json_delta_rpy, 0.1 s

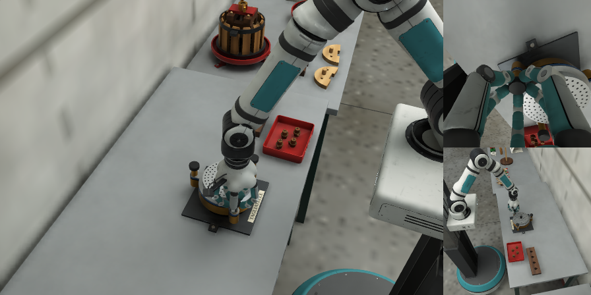R 474 173 109, 0 0 -100, 28 -96 0, 25, tips 0 -21 146, 19 -8 145, 14 15 146, -10 18 145, -20 -6 146. Base. Camera 230 870 1010, 27 -67 -69, -92 -39 2

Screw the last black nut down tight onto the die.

{}
